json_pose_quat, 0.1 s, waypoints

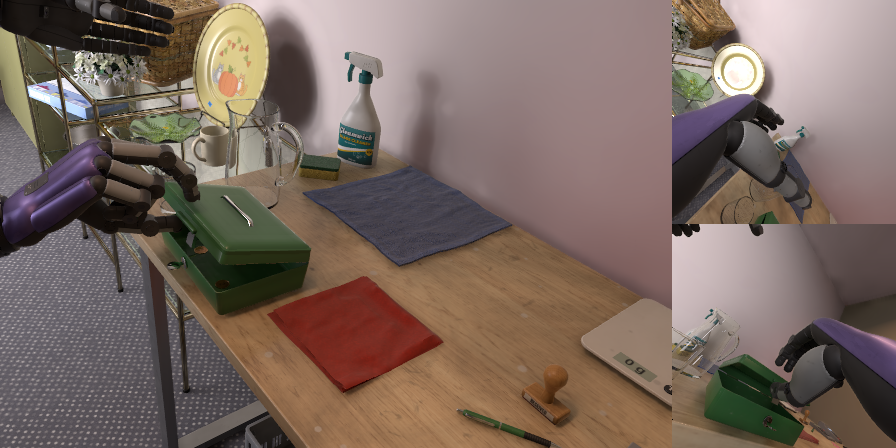R 792 89 134, 90 6 -43, 43 3 90, 40, tips 25 48 218, 42 114 219, 11 114 219, -17 70 115, -37 68 104. L 757 433 357, 88 -46 -11, -43 -88 21, 168, tips 26 18 216, 37 -182 218, 7 -183 219, -22 -184 213, -49 -181 180. Camera 777 -761 610, 28 81 -51, 96 -28 8
{"right": {"position": [0.792, 0.089, 0.134], "rotation": [0.363, 0.577, 0.620, 0.390], "gripper": 0.040, "thumb": [0.025, 0.048, 0.218], "index": [0.042, 0.114, 0.219], "middle": [0.011, 0.114, 0.219], "ring": [-0.017, 0.070, 0.115], "little": [-0.037, 0.068, 0.104]}, "left": {"position": [0.757, 0.433, 0.357], "rotation": [0.226, 0.738, -0.097, 0.628], "gripper": 0.168, "thumb": [0.026, 0.018, 0.216], "index": [0.037, -0.182, 0.218], "middle": [0.007, -0.183, 0.219], "ring": [-0.022, -0.184, 0.213], "little": [-0.049, -0.181, 0.180]}}

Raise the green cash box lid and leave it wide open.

{"right": {"position": [0.810, 0.098, 0.169], "rotation": [0.365, 0.578, 0.616, 0.391], "gripper": 0.035, "thumb": [0.027, 0.053, 0.217], "index": [0.041, 0.114, 0.219]}, "left": {"position": [0.757, 0.434, 0.357]}}
